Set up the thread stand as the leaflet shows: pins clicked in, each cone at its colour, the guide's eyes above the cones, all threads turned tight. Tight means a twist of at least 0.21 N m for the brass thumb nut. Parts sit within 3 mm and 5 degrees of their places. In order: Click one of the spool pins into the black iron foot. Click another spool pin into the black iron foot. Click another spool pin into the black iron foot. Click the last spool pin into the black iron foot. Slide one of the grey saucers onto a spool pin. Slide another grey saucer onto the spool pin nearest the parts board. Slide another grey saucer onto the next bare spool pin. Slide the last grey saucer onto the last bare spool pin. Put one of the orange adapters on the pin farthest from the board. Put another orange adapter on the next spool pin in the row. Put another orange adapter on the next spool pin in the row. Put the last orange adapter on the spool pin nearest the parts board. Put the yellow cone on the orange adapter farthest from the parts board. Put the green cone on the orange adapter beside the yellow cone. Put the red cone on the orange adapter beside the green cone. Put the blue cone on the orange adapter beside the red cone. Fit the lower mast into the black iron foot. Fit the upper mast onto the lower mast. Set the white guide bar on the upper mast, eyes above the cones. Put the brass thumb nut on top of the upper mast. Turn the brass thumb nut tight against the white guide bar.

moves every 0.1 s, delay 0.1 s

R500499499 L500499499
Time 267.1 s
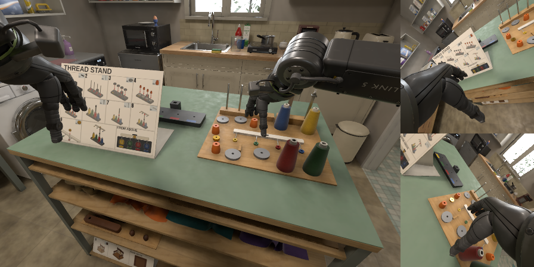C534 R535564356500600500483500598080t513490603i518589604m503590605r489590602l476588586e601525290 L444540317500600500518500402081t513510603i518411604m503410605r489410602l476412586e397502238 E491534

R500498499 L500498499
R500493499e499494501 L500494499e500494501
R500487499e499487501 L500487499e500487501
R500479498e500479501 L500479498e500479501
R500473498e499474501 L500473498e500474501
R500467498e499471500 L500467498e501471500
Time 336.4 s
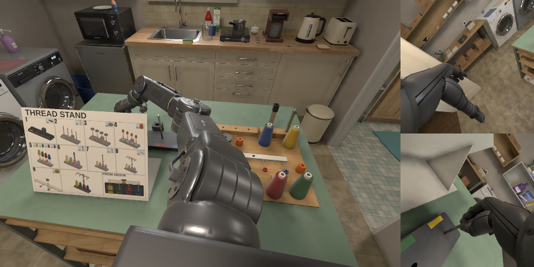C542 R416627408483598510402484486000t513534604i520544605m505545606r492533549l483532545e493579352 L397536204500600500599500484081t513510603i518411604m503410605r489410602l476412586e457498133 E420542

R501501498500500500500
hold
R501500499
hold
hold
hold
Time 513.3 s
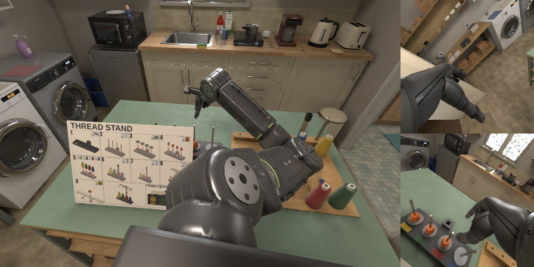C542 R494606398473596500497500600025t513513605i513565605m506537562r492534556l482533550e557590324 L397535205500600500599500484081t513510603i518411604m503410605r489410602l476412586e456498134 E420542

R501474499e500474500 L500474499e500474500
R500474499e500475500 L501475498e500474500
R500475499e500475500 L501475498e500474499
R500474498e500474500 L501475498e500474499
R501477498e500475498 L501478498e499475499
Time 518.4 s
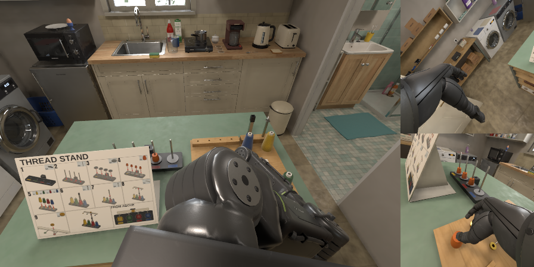C542 R505664356468589467428500569022t513515605i513564605m505536562r491533555l482532550e560606289 L397536205500600500599500484081t513510603i518411604m503410605r489410602l476412586e456498134 E420542

hold
R501500498500499500500
hold
hold
R500500500
hold
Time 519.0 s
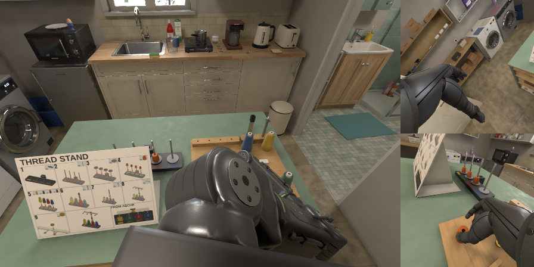C542 R505666354468588465425499566022t513515605i513564605m505536562r491533555l482532550e559607289 L397536205500600500599500484081t513510603i518411604m503410605r489410602l476412586e456498134 E420542

hold
hold
hold
R500500501
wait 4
R501502499
R503504499
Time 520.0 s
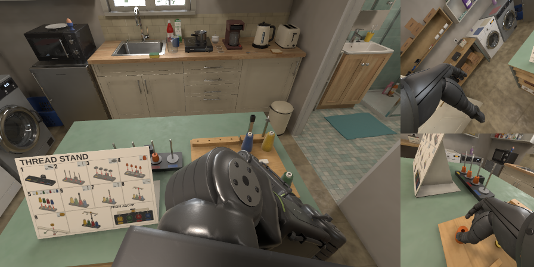C542 R505666355468588465425499566022t513515605i513564605m505536562r491533555l482532550e559607289 L397536205500600500599500484081t513510603i518411604m503410605r489410602l476412586e456498134 E420542

R504508499
R504511499
R503513500
R502513500
R501510500
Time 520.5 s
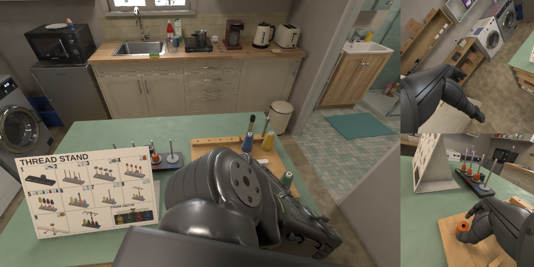C542 R506671355468588465425499566022t513515605i513564605m505536562r491533555l482532550e558608289 L397536205500600500599500484081t513510603i518411604m503410605r489410602l476412586e456498134 E420542

R500507500
hold
R500502499
hold
R500500499
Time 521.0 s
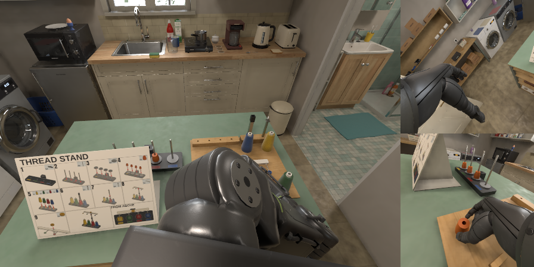C542 R506673355468588465425499566022t513515605i513564605m505536562r491533555l482532550e557610290 L397536205500600500599500484081t513510603i518411604m503410605r489410602l476412586e456498134 E420542

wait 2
Rt500506500i500495500
hold
Rt500506500i500495500
hold
Rt500507498i500493498m501500499r500501499l500501499
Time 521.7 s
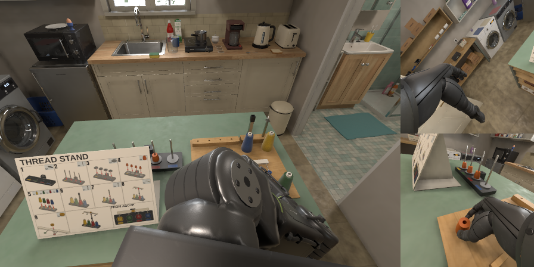C542 R506673354468588465425499566015t513520605i513560605m505536562r491533555l482532550e557610290 L397536205500600500599500484081t513510603i518411604m503410605r489410602l476412586e456498134 E420542

Rt500513497i501487497m501500497r500500497l501500498
Rt501515496i502485496l501500498
Rm500500497l501500498
R500498500m500500497r500500498l501500498
R500495501500501500500t501512497i501488497r500500498l500500498
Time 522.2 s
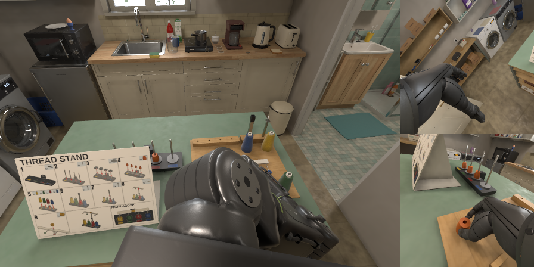C542 R506673354468588465425499566011t513523604i513557605m506536559r491533553l483533548e557610290 L397536205500600500599500484081t513510603i518411604m503410605r489410602l476412586e456498134 E420542

R498490504500503500500t501511497i501490497m500500497r500500498l500500498
R494484508500507500500t501510498i501491498r500500498l500500498
R488478515500511500500t501508498i501493498m500500497r500500498
R483473522500516500500t501507499i501493499r500501498l500501498
R480470527500520500500t500506499i501494499m500501499
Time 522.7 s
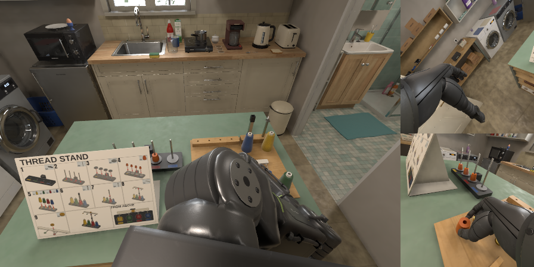C542 R504669357466588467429500571011t513522604i513557605m506536555r492533550l482533545e557609289 L397536205500600500599500484081t513510603i518411604m503410605r489410602l476412586e456498134 E420542

R478469530500523500500i501495499
R476468532500524500500t500504499i501496499m500500501r500502500l500501500
R475468532501524501500t500503499i500497499m500500502r500501501l500500501
R475468532501524501500t500502499m500500503r500500502l500500502
R475469532501525501500t500504499m500500503
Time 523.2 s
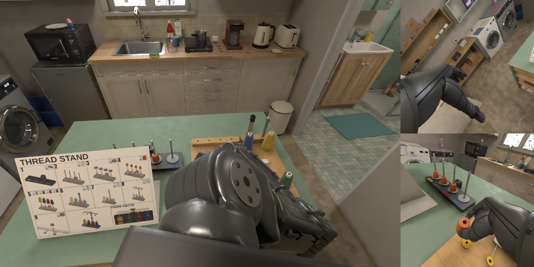C542 R495656370458588478455501589013t513522605i513558605m506537555r492535549l482534544e557609293 L397536205500600500599500484081t513510603i518411604m503410605r489410602l476412586e456498134 E420542

R475468532500525500500t501509498i501492499m500500501
R475468532500525500500t501513496i502488497m500500499r500501499l501500499
R475468532500525500500t501514496i502486496m500500498r500501498l500501498
R475469532501525500500t501512497i502488497m500500498
R477472529501523500500t500510498i501490498m500500498r500501498
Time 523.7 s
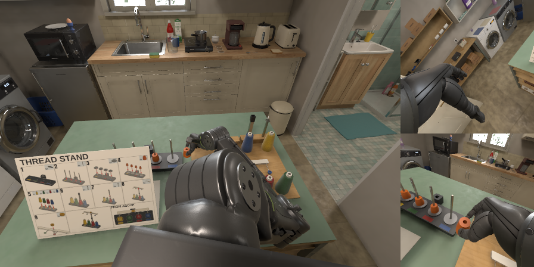C542 R484643384453588494489500599011t513523604i513557605m506537556r492535550l482534545e547615300 L397536205500600500599500484081t513510603i518411604m503410605r489410602l476412586e456498134 E420542

R480477525501520500500m500500498l500500499
R485483519500515500500t500508498i501491498m500501498
R491491512500510500500t500506499i501493499m500501499
R496495506t501504499i501495499m500500501r500500501l501500501
Rt501503499i501496499m500499503r500499502
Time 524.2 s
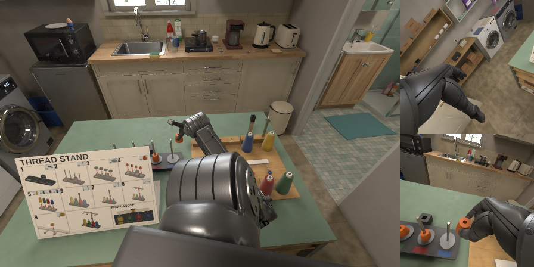C542 R476634395453588507516500599012t512522604i512557605m506538553r492536548l481535543e534619309 L397536205500600500599500484081t513510603i518411604m503410605r489410602l476412586e456498134 E420542

R500499500500501500500i500497499m500499504r500499503l501499502
Rt500503500i500498500r500499503l500499503
Rt500505499i501496499m500500503
Rt500507499i501493499m500500501l500500501
Rt500506499i501494499r500500499l500500499
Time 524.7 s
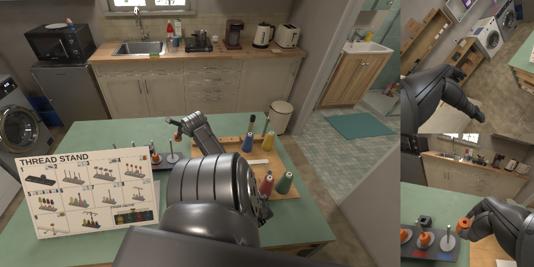C542 R475634395454588508518500598012t513522605i513558606m506537557r492535551l482534546e532620309 L397536205500600500599500484081t513510603i518411604m503410605r489410602l476412586e456498134 E420542

Rt500504499i501495499m500500499
Rt500503499i500496499
Rt500502499i500497499m500500501r500500501l500500501
Rt500502500i500498500
Rt500504500r500500502l500500502
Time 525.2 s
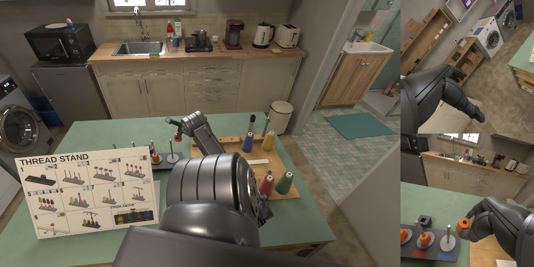C542 R475634395454588508518500598013t513521604i513557605m506537557r492535551l482534546e532620309 L397536205500600500599500484081t513510603i518411604m503410605r489410602l476412586e456498134 E420542

Rt500508499i501493499l501500501
Rt500506499i500494499m500500499r500500499l501500499
R502499498
Rt500504499i500495499l500500499
Rt500503499i501496499m500500501r500500501l500500501
hold
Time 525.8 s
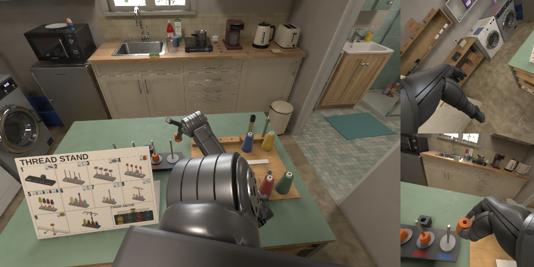C542 R475634395454588508518500598012t513522605i512558606m506537557r492535551l482534546e532620309 L397536205500600500599500484081t513510603i518411604m503410605r489410602l476412586e456498134 E420542

Rt500503499i500497499m499500502
Rt500503500r500499501l500500501
Ri500498500m500500502r500499501
R500499499r500499502l500499501
R497499500
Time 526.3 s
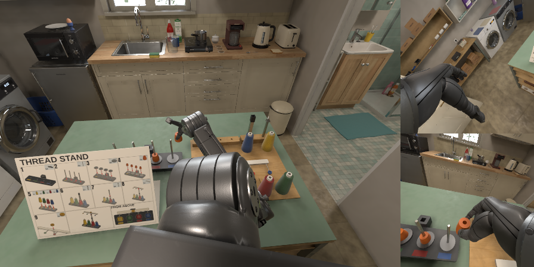C542 R475634395454588508518500598013t512521605i512558605m505536560r492534553l482534548e532620309 L397536205500600500599500484081t513510603i518411604m503410605r489410602l476412586e456498134 E420542

R493499500t500502499l500500501
R486499501501500500500
R481500502m500500501
R480501503
R482503502501500500500
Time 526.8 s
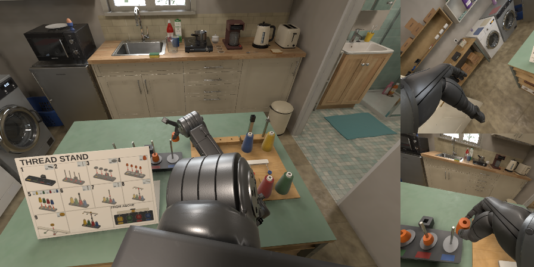C542 R471634396454588509518499598013t512522604i512558606m506536561r492534554l482533549e530620311 L397536205500600500599500484081t513510603i518411604m503410605r489410602l476412586e456498134 E420542

R489504501
R495505500
R500504499
R501503498
hold
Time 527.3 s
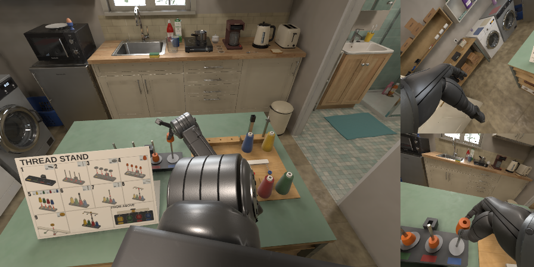C542 R466636396454588510518499598013t512522604i512558606m506536561r492534554l482533549e526621311 L397536205500600500599500484081t513510603i518411604m503410605r489410602l476412586e456498134 E420542

R501501499
hold
hold
hold
R501503499
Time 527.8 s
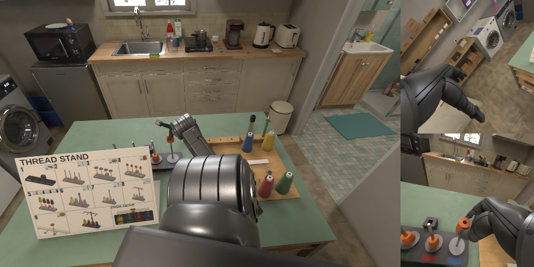C542 R466636396454588510518499598013t512522604i512558606m506536561r492534554l482533549e526621311 L397536205500600500599500484081t513510603i518411604m503410605r489410602l476412586e456498134 E420542

R501508499
R501517499
R501524499
R500530499
R500533499
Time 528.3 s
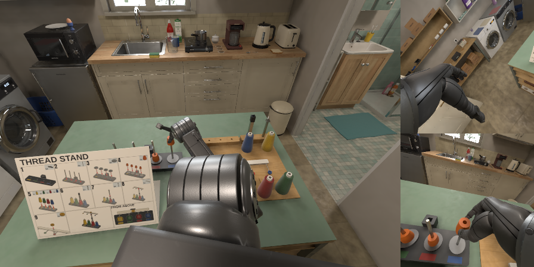C542 R466641396454588510518499598013t512522604i512558606m506536561r492534554l482533549e526622310 L397536205500600500599500484081t513510603i518411604m503410605r489410602l476412586e456498134 E420542

R500534499
R500534500
R500534500
R501534499
R501530499
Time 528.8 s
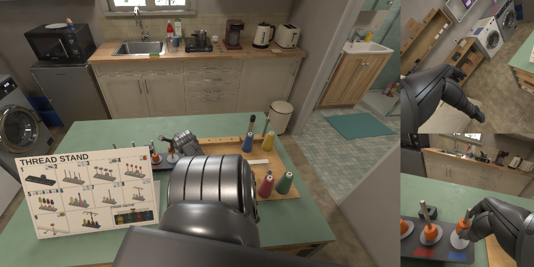C542 R465656397454588509518499598013t512522604i512558606m506536561r492534554l482533549e523624306 L397536205500600500599500484081t513510603i518411604m503410605r489410602l476412586e456498134 E420542

R501524499
R501516499
R501509499
hold
hold
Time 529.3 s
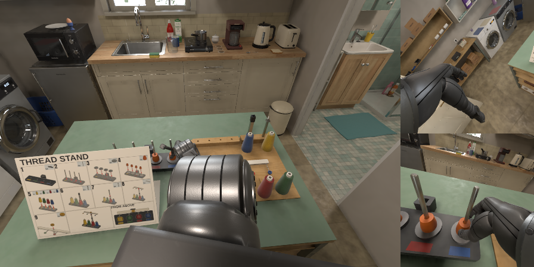C542 R466666397454588510518499598013t512522604i512558606m506536561r492534554l482533549e522625305 L397536205500600500599500484081t513510603i518411604m503410605r489410602l476412586e456498134 E420542

hold
Rt500502500i500498499
Rt500501500i500499500
Rt500499500i500501500
Rt500499500i500502500
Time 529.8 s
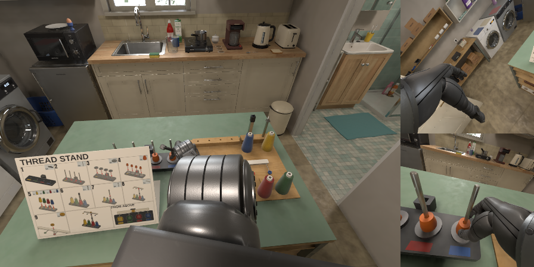C542 R465666397454588510518499598013t512521605i512558606m506536561r492534554l482533549e521625305 L397536205500600500599500484081t513510603i518411604m503410605r489410602l476412586e456498134 E420542

Rt500498500i500502500
Rt500497500i500503500
Rt500494500i500506500
Rt500489500i500510500m500500501r500500501l500500501
Rt500489500i500510500
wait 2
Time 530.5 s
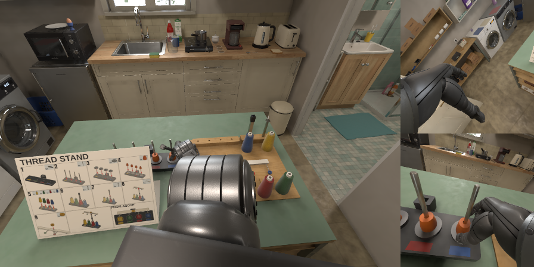C542 R465666397454588510518499598029t512511605i512569606m506536562r492534555l482533550e521625305 L397536205500600500599500484081t513510603i518411604m503410605r489410602l476412586e456498134 E420542

Rt501499500
hold
R501497500
R502495499
R506490498
R511485497e514496500
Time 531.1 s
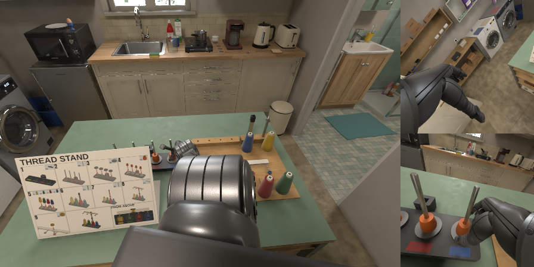C542 R466666397454588510518499598034t513507605i512572606m506536562r492534555l482533550e522625305 L397536205500600500599500484081t513510603i518411604m503410605r489410602l476412586e456498134 E420542

R521479497
R531474497500502500500
R543472499499505500500
R551472502499507499500
R557473507499510499500
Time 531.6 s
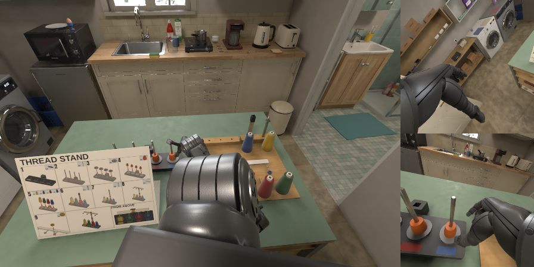C542 R475657396454588510520499598034t513507605i512572606m506536562r492534555l482533550e530623304 L397536205500600500599500484081t513510603i518411604m503410605r489410602l476412586e456498134 E420542

R561475510499512498500
R563477512499514498500
R564480513498515498500
R565483513498515498500
R566487513498515498500e518488503
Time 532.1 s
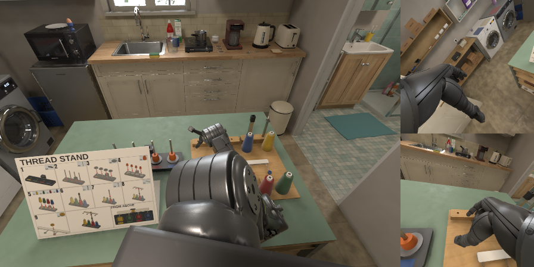C542 R500647401458589516537500593034t513507605i512572606m506536562r492534555l482533550e540619303 L397536205500600500599500484081t513510603i518411604m503410605r489410602l476412586e456498134 E420542

R567493513499515498500e517488504
R568496514499515497500
R568498514499515497500
R568499514498515497500
R567500514498515498500
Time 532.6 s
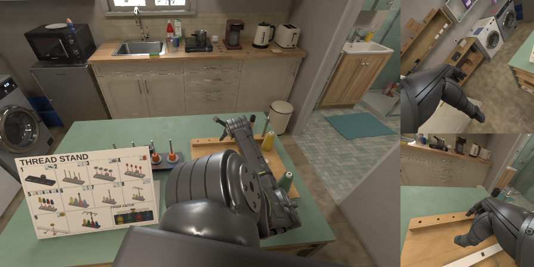C542 R528644407465591522556501583034t513507605i512572606m506536562r492534555l482533550e546614304 L397536205500600500599500484081t513510603i518411604m503410605r489410602l476412586e456498134 E420542

R567501514499515498500
R567502514499516497500
R567504513499516497500
R567505513499516497500
R566506513499515497500
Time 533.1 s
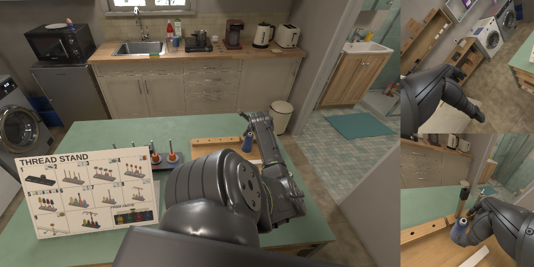C542 R557645414473592527572501569034t513507605i512572606m506536562r492534555l482533550e550608310 L397536205500600500599500484081t513510603i518411604m503410605r489410602l476412586e456498134 E420542

R561506512499514497500
R553506511499512497500
R540504508499509498500
R527503505499507498500
R514501502
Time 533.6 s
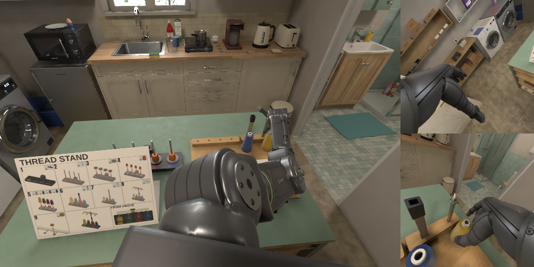C542 R581647420480594529584501554034t513507605i512572606m506536562r492534555l482533550e550600321 L396536205500600500599500484081t513510603i518411604m503410605r489410602l476412586e456498134 E420542

R506500500
hold
hold
hold
hold
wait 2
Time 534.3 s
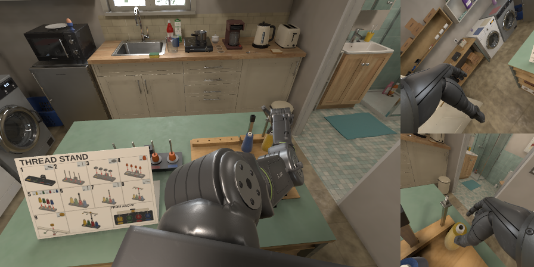C542 R585648421482594529586500551034t513507605i512572606m506536562r492534555l482533550e550598324 L397536205500600500599500484081t513510603i518411604m503410605r489410602l476412586e456498134 E420542

hold
R499499499
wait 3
R499501499
R499504499
R499508499
R499511500
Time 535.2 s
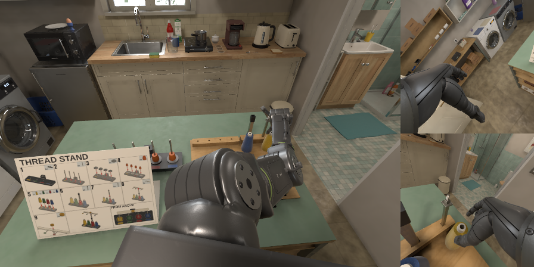C542 R584649421482594529586500551034t513507605i512572606m506536562r492534555l482533550e549598324 L397536205500600500599500484081t513510603i518411604m503410605r489410602l476412586e456498134 E420542

R499513499
R499513499
R500513499
R500511499
R500508499
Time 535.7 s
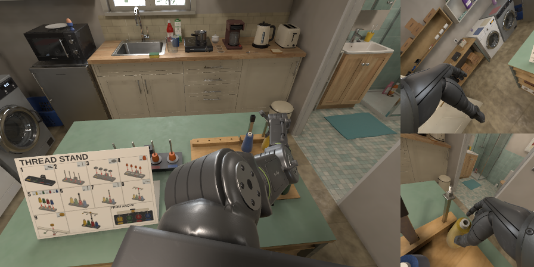C542 R584654421482594529586500551034t513507605i512572606m506536562r492534555l482533550e548599326 L397536205500600500599500484081t513510603i518411604m503410605r489410602l476412586e456498134 E420542

R500505499
R500503499
hold
hold
hold
Rt500502500
